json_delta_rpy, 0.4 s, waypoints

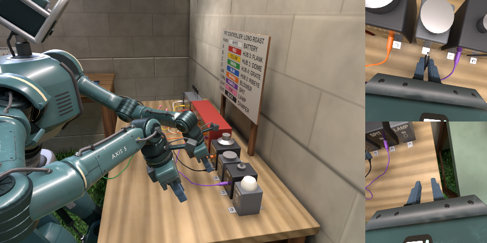R 449 -301 138, 41 1 -91, 2 -100 0, 26. L 592 -82 57, 41 -1 -91, -2 -100 0, 11. Base. Camera 355 -827 579, 17 90 -40, 98 -18 1

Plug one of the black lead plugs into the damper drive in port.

{"right": {"position": {"x": -0.1, "y": -0.1, "z": 0.0}}, "left": {"position": {"x": 1.0, "y": 0.5, "z": -1.3}, "rotation": {"roll": 0.0, "pitch": 0.0, "yaw": 0.1}, "grip": 0.00}, "base": {"forward": 0.0, "left": 0.2, "turn_left": 0.0}}
